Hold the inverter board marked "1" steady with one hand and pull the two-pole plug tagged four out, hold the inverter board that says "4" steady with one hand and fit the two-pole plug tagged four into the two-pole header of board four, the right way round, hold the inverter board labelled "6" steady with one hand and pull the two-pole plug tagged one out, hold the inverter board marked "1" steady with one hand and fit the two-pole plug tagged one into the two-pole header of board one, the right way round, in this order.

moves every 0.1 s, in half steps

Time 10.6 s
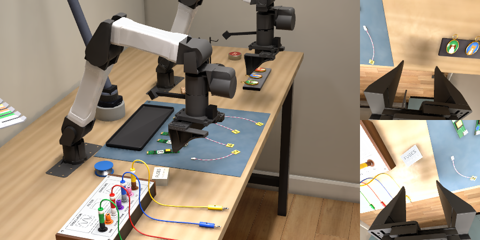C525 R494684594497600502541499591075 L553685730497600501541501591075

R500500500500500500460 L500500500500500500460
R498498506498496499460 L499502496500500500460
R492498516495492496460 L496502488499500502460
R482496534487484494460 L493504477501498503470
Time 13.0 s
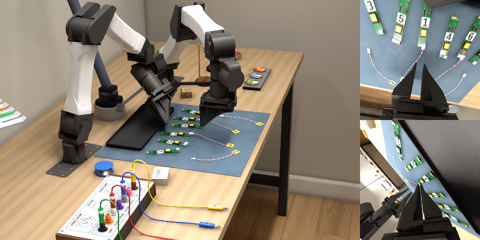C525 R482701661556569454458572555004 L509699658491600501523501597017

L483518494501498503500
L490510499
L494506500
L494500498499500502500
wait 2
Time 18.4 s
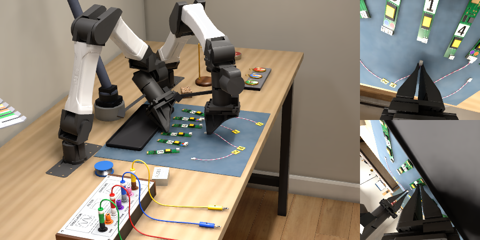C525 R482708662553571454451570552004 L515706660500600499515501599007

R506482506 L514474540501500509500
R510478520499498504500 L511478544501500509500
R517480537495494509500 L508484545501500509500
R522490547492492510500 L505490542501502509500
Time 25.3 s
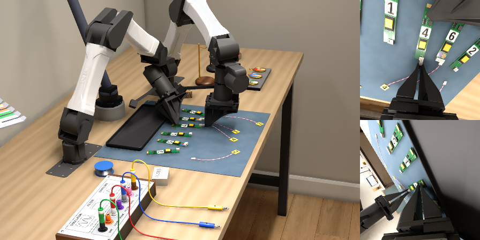C525 R489709675549573453441568544003 L513708675491599504512497599007

L499500496
L499498497501500504500
L501496496
L504498495501500504500
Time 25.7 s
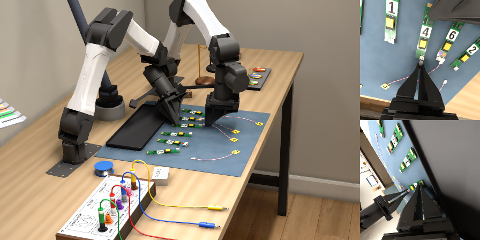C525 R489709675549573453441568544003 L514707675491599504512497599007

L505500497
hold
L502502501501498504500
L496500499499498504500
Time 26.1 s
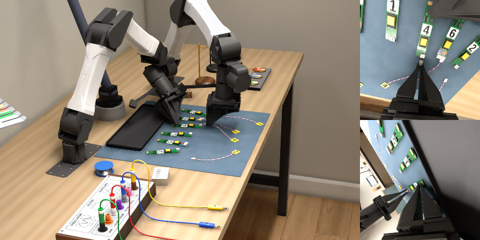C525 R489709675549573453441568544003 L514707675490599505512496599007

L492500497
L492500497
L494500500499500502500
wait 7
L493498502499502504500
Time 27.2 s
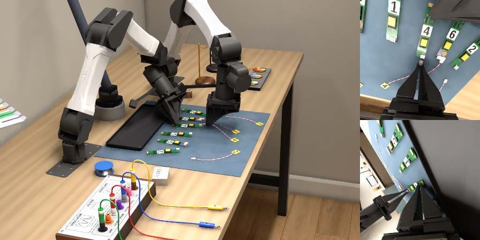C525 R489709675549573453441568544003 L514707675489599504512497599007

L492496506
hold
L493498502501502503500
R472578528 L493504502501502503500
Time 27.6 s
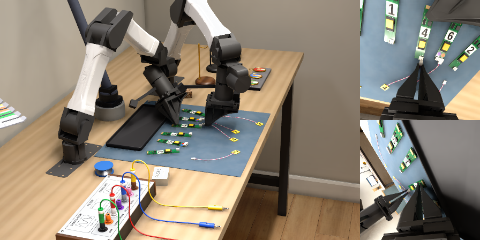C525 R489709675549573453441568544003 L513707676488599505513496599007

L494514504504502506500
R472576527523510518500 L490516505
L485514506506502508500
L480508508507502511500
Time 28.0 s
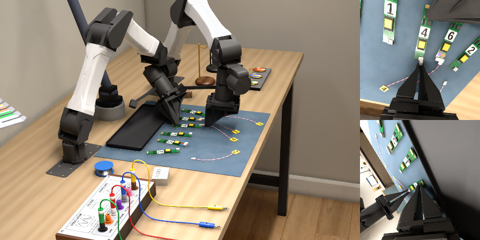C525 R489709675550573453441568543003 L513708676487599506513496599007

L473506512508502513500
L465504516510502516500
R472578527 L456502519510502520500
R473580529 L441496520511502525500
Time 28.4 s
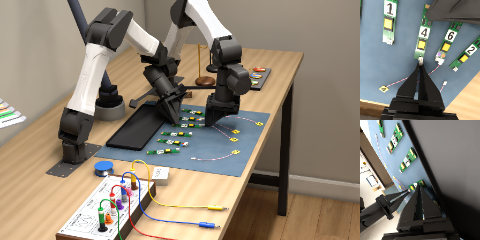C525 R489709675549573453441568544003 L512708676486599507514495599007

R475582532526510517500 L423486523511502529500
R483582532527510513500 L402480529516502535500
R491580533528510509500 L380474538518502542500
R499578534528510505500 L358466546522502549500
R508574534527510501500 L339460554527504558500
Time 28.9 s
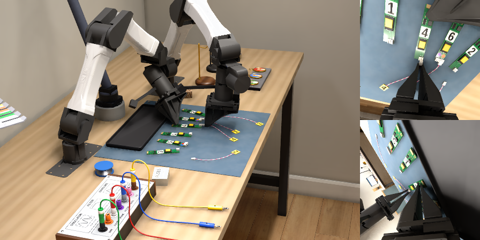C525 R489709675550573453441568544003 L512708677487599505512496599007

R514574534528510499500 L329456557530506561500
R516572535 L325454558533506566500
L323454557
L325454558533506566500
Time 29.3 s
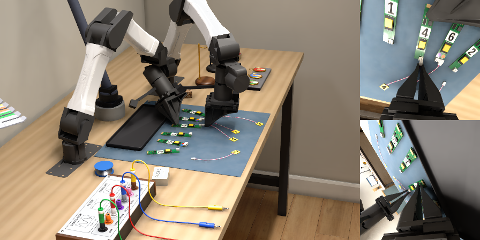C525 R489709675550573453441568544003 L512708677489599505512496599007

R510574535529510501500 L339460554532504563500
R501578534528510505500 L355466551530504563500
R487578532526508511500 L369470545527502558500
R475576530524508516500 L379474540524502554500
R472578528523510518500 L382476539523502552500
hold
L382476539
hold
L387476536522502549500
L411482525515502539500
L439488513508500526500
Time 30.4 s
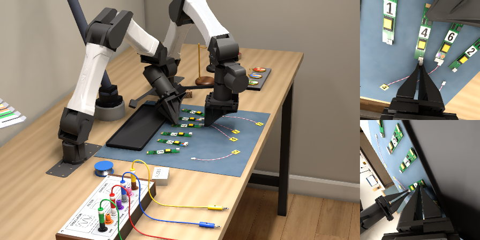C525 R489709675549573453441568543003 L512708676490599506512496599007

L468494502502500513500
L494498492497498503500
L499498491497500501500
L499500496499500504500
L499498497
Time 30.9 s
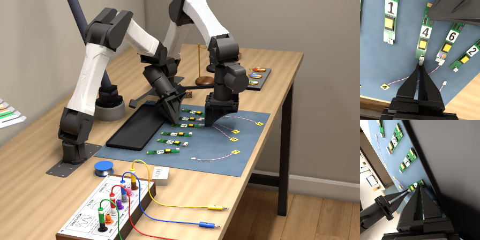C525 R489709675549573453441568543003 L513708676491599504512497599007

L501498496
L503496497501500504500
L505496497500498506500
L504500499
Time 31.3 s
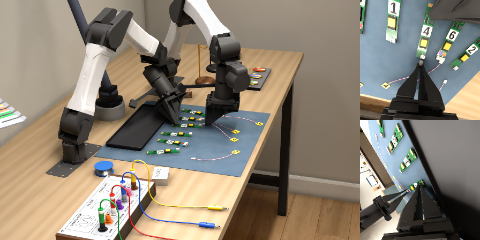C525 R489709675549573453441568543003 L514707675489599504511497599007

hold
L496502499
L492500497499500502500
L492500497499500502500
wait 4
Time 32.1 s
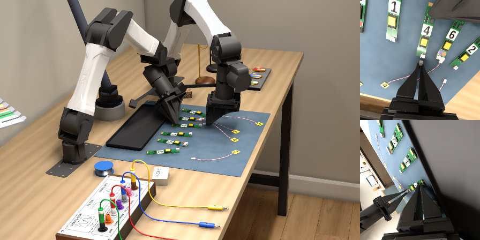C525 R489709675549573453441568543003 L514707675489599504511498599007

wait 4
L492500499
L491498501
L491498503501500504500
hold
L491496501
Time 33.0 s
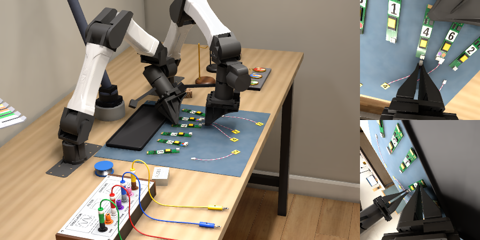C525 R489709675549573453441568543003 L513707675488599504511497599007

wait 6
L495498503
L497500503501502503500
L494506506503502503500
L492516506505502504500
L489518507506502506500
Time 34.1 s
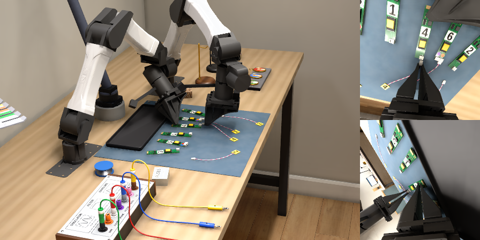C525 R489709675549573453441568543003 L513707676488599505512497599007

L487516508
L482510509506502508500
L477506511507502511500
L468504515508502515500
L458500518511502518500
R473580529 L442494521511502525500
R477582530526510517500 L425486523511502529500
R483582532527510513500 L401480530515502537500
R493580534528510509500 L378476537520502542500
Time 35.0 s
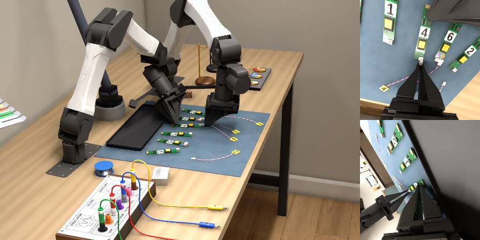C525 R489709675549573453441568543003 L512708677487599506512496599007

R501578534528510505500 L356468545523502550500
R510574535529510501500 L337462553527504558500
R514572534528510499500 L328458555530506563500
R516572535528510497500 L323456557531508565500
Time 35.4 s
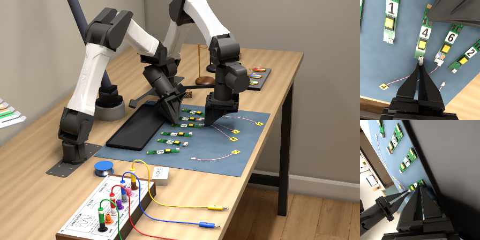C525 R489709675550573453441568543003 L511708677488599505510497599007

L321456556
L326456556
R510574535529510501500 L339462554531506565500
R503576535528510505500 L355466551530504561500
R489578532526510511500 L369472545528504556500
R476578528524510516500 L381476541525504552500
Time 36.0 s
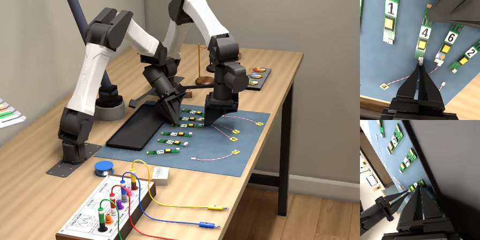C525 R489709675549573453441568543003 L512708677489599505511496599007

R474578527 L384476539
R474578527524510516500 L384476539523504550500
R474578527
hold
L388478539522504547500
L411484527515504537500
L438488515509502524500
L467494504503502511500
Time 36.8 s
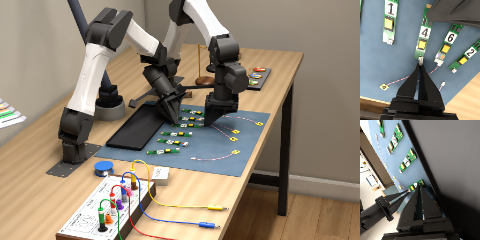C525 R489709675549573453441568543003 L512708676489599505510496599007

L494498494497500501500
L500500494497500501500
L498500499
L500498500501500504500
L503496499
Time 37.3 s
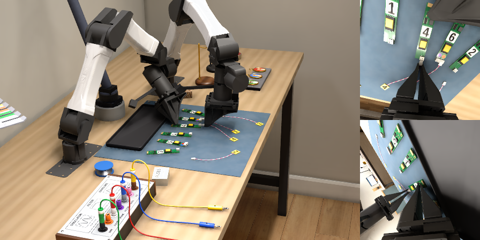C525 R489709675549573453441568543003 L513708676490599504510497599007

L503496497
L505500497501500504500
hold
L503504499
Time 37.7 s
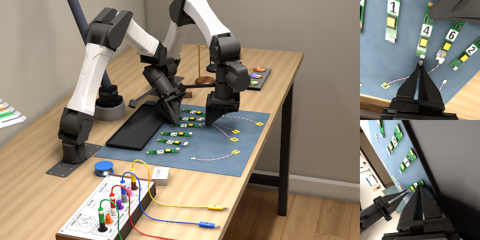C525 R489709675549573453441568543003 L514707675489599504511497599007

L497500497499500504500
L492498497
L492498497499500502500
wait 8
L493498502499502502500
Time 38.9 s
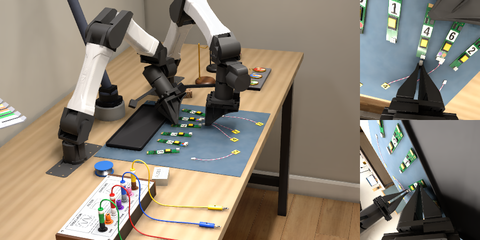C525 R489709675549573453441568543003 L513707675489599504511498599007

L492496506499504504500
L492496506501504504500
L492498504
L494508504503502503500
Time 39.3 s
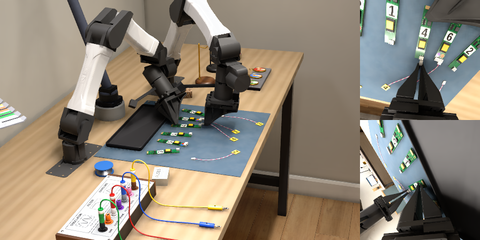C525 R489709675549573453441568543003 L513707676487599504512497599007

L492518506504502506500
L489518507506500506500
L483514507506502508500
L480510510507502511500
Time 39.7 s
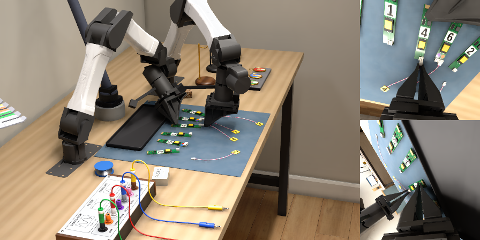C525 R489709675549573453441568543003 L512708676486599506513496599007

L475508513508502513500
L465506516510502516500
L456502519510502520500
R475580530526510517500 L441496520511502525500
R477582530 L423488521513500530500
R485582533527510513500 L402480529516500535500
R493580534528510509500 L381474536520500542500
R503576535528510505500 L358466546523502550500
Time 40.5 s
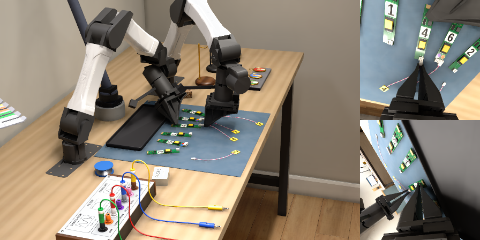C525 R489709675550573453441568543003 L512708677486599506512496599007

R511574535529510501500 L339460552527504558500
R516572535530510499500 L330458555529506560500
R518572535528510497500 L325456558532506563500
R518572535 L323454557
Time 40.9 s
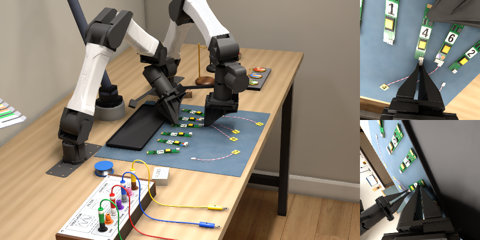C525 R489709675550573453441568543003 L511708677488599505511497599007

L325456558
R511574535529510501500 L339460554532506563500
R503576535530510506500 L355466551529504560500
R490576530528510511500 L369472545526504555500
R476576528524510516500 L381476541523504552500
R474576527 L384476539
hold
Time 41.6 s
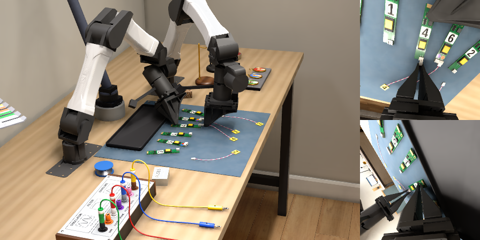C525 R489709675549573453440568543003 L512708677489599505511496599007

L384476539523504550500
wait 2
L413482528515504537500
L440488516509502524500
L469494504503500511500
L495498496499500502500
L499500496497500501500
L499502497501500504500
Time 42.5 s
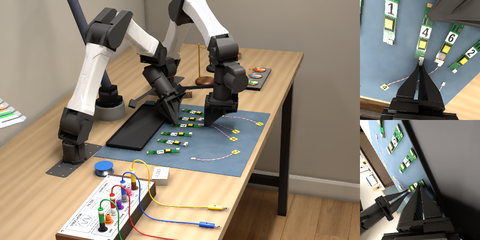C525 R488709675549573453440568543003 L513708676490599504510497599007

L501500498500500506500
L503498497499500508500
L504496495499500508500
L506498496500500506500
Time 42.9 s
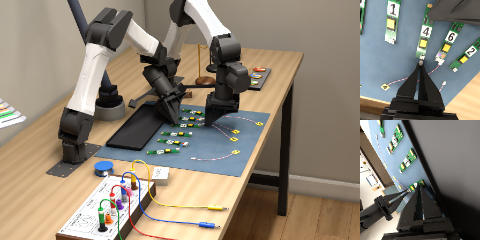C525 R489709675549573453440568543003 L513707676487599504510497599007

L505500497502500507500
L502504501502500507500
L497506501502500507500
L492506499
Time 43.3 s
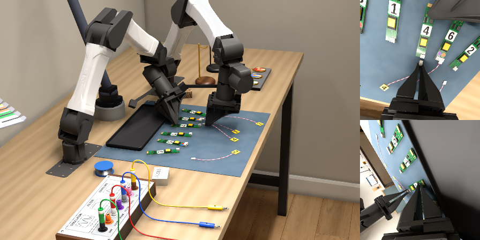C525 R489709675550573453440568543003 L513707675484599505511497599007

L492506499503500505500
L495508503
hold
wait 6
L496506501501500504500
